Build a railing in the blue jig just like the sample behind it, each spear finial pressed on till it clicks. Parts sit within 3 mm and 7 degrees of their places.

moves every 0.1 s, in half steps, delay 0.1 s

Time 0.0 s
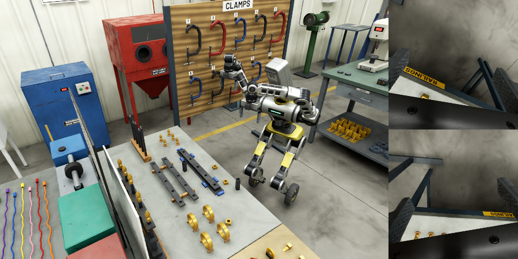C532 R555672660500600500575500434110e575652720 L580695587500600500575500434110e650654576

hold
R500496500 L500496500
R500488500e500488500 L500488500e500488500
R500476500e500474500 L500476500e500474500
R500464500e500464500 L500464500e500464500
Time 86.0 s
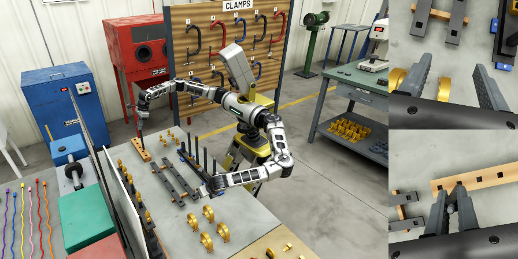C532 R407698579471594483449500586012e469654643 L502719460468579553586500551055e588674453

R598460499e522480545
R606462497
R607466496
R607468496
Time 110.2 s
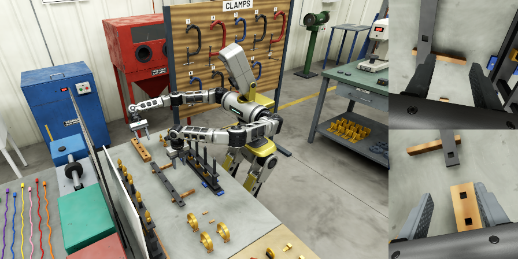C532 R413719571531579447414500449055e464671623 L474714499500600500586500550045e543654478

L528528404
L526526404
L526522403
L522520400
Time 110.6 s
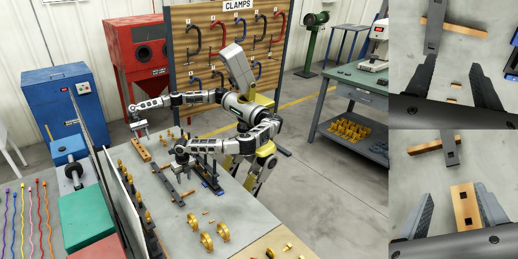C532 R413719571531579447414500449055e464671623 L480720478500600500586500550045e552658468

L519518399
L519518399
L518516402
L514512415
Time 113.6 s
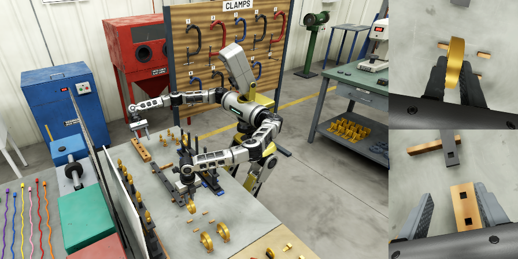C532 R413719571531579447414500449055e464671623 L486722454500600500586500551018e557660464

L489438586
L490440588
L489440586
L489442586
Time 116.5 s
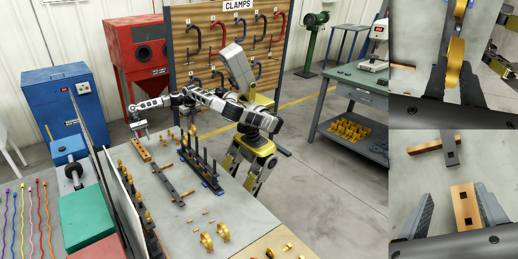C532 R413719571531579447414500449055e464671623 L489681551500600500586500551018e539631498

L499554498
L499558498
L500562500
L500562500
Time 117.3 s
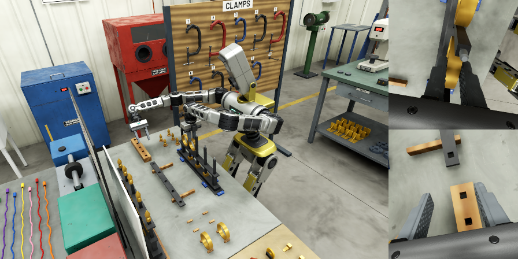C532 R413719571531579447414500449055e464671623 L489707551500600500586500551018e535642495

L500516500
L500504500
hold
hold
L500502500500500500510
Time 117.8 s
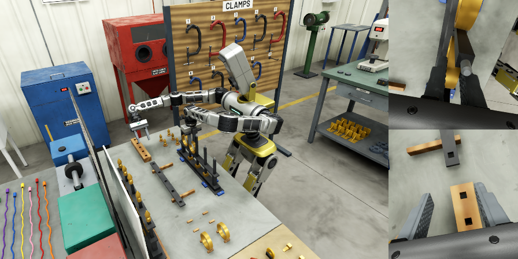C532 R413719571531579447414500449055e464671623 L489711551500600500586500551018e534644495

L500502500500500500509
hold
hold
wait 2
L500474500500500500518
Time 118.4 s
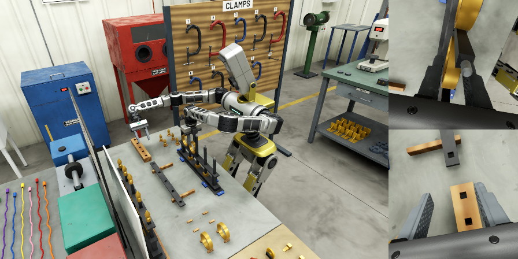C532 R413719571531579447414500449055e464671623 L489711551500600500586500551027e534645495

L496452497
L479450479
L460460460
L447470437
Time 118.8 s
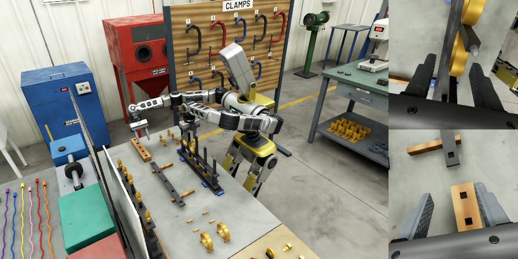C532 R413719571531579447414500449055e464671623 L486702547500600500586500551045e535642495

L446480422
L459494409
L477504400
L499514398e531504449
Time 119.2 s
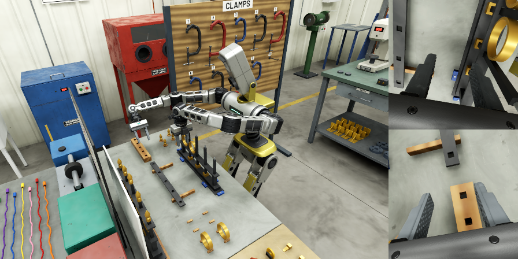C532 R413719571531579447414500449055e464671623 L477699529500600500586500551045e536643491

L517522400
L531526404
L539530407
L542532410
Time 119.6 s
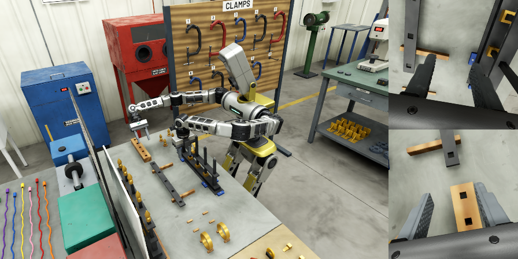C532 R413719571531579447414500449055e464671623 L481704507500600500586500551045e545645478

L546534413
L549532413
L549530413
L548530412
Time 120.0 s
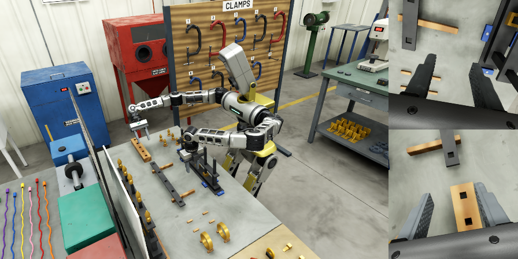C532 R413719571531579447414500449055e464671623 L492711488499600500586500551045e558649466

L548530412e557514467
L548528412e556512473
L546524408e557512476
L545522406
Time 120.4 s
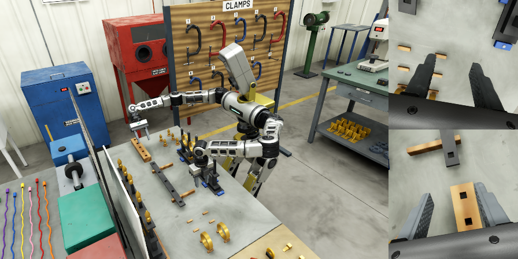C532 R413719571531579447414500449055e464671623 L503717469500600500586500551045e572653458

L543520407
L543520407
L543520405
L540520404499502498500
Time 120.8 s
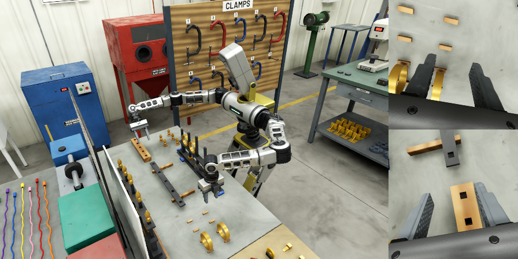C532 R413719571531579447414500449055e464671623 L513722448500600500586500551045e583657454

L539518407
L536516420
L529512437
L515506463
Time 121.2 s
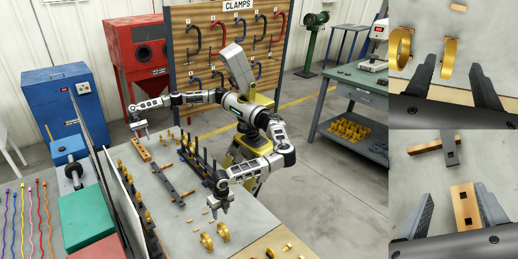C532 R413719571531579447414500449055e464671623 L522726429501600501587499550045e588660453

hold
hold
hold
L498528501498498501500
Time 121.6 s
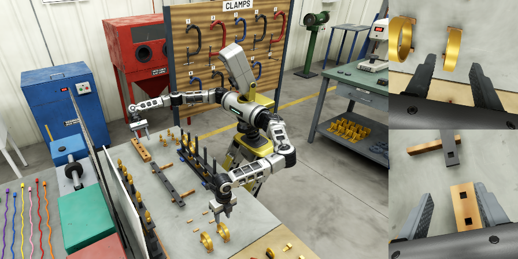C532 R413719571531579447414500449055e464671623 L523726426500600500587500550045e589661453

L497554499498496501500
L500556500500498500500e491516500
L500540500e494508501
L500520500
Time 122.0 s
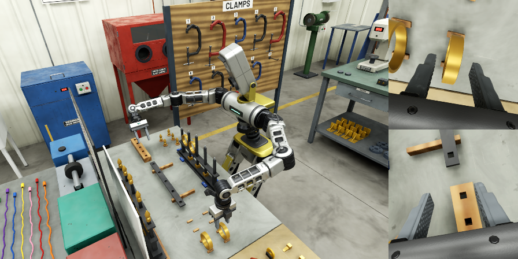C532 R413719571531579447414500449055e464671623 L523736426500600500586500551045e588664453

hold
hold
hold
L500500500500500500460
L500500500500500500460
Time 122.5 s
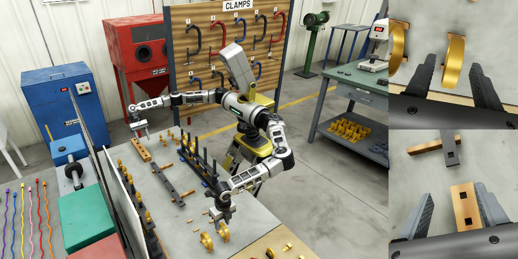C532 R413719571531579447414500449055e464671623 L523737426500600500586500551045e587665453

L500500500500500500460
hold
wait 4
L496474506
L493450517
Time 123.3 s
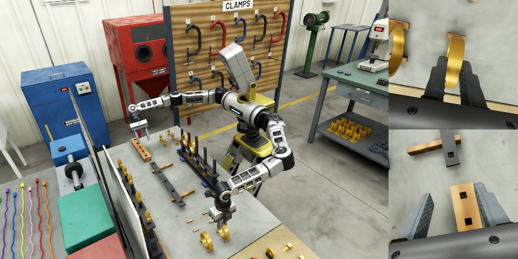C532 R413719571531579447414500449055e464671623 L523737426500600500586500551018e587665453

L483434542
L474430564
L468428576
L468432580
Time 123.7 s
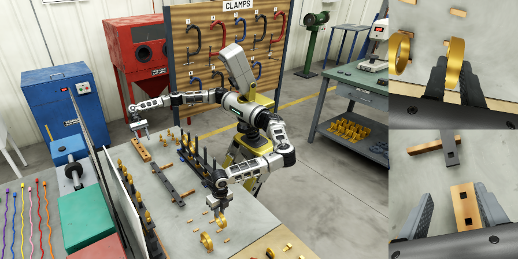C532 R413719571531579447414500449055e464671623 L519725435500600500586500551018e588659453

L467434583
L467436583e472464511
L468436585e467462514
L468438585e464464518
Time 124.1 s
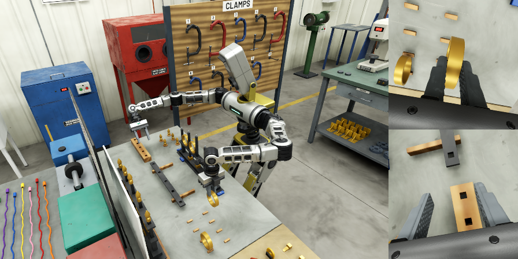C532 R413719571531579447414500449055e464671623 L511710453500600499586500551018e583653455

L468440585
L469440587
L470442588
L471442590
